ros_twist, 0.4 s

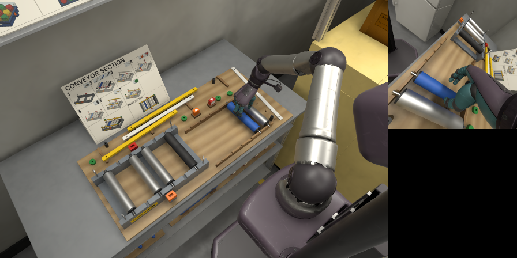R 502 -243 89, 0 -8 -100, -1 100 -8, 43, tips 15 18 124, 24 76 126, 7 76 125, -10 40 66, -21 39 60. Base. Camera 8 420 1130, 44 -33 -83, -61 -79 -1

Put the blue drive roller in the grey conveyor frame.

twist: {linear: {x: 0.000, y: 0.004, z: -0.003}, angular: {x: 0.00, y: 0.00, z: 0.00}}
gripper: {position: 0.043}
thumb: {thumb_x: 0.000, thumb_y: 0.000, thumb_z: 0.000}
index: {index_x: 0.000, index_y: 0.000, index_z: 0.000}
middle: {middle_x: 0.000, middle_y: 0.000, middle_z: 0.000}
ring: {ring_x: 0.000, ring_y: 0.000, ring_z: 0.000}
little: {little_x: 0.000, little_y: 0.000, little_z: 0.000}
cmd_vel: {linear: {x: 0.000, y: 0.000}, angular: {z: 0.000}}
